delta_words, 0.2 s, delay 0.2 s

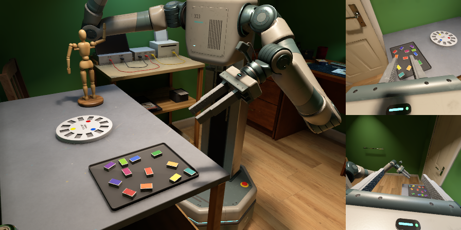R -112 -35 1095, 54 22 -81, -84 10 -53, 128. L 72 305 661, -80 55 -22, -30 -6 95, 42. Base. Camera 495, 1 42 91, 100 -1 0

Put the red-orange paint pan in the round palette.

R right 0 tipaway 0 L left 91 down 78 near 19 tipnear 1 tipright 6 B500500500
